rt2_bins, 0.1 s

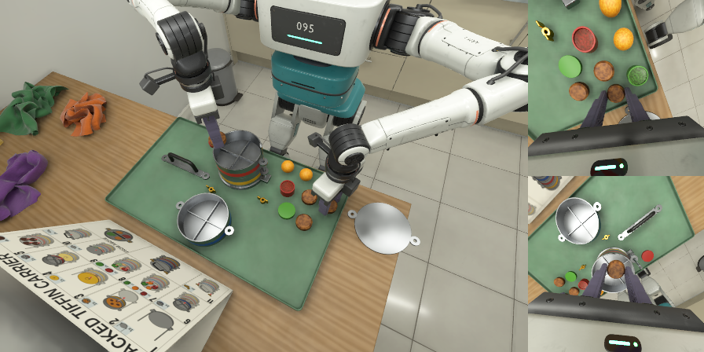R 483 -88 181, -1 -1 -100, -70 -71 1, 42. L 458 225 27, 0 1 -100, -96 30 0, 42. Base. Camera 782 253 679, -42 -30 -85, -47 88 -7

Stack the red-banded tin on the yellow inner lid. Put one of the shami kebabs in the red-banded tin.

0 128 128 115 128 128 128 174 128 128 128 128 128 128 176 128 128 128
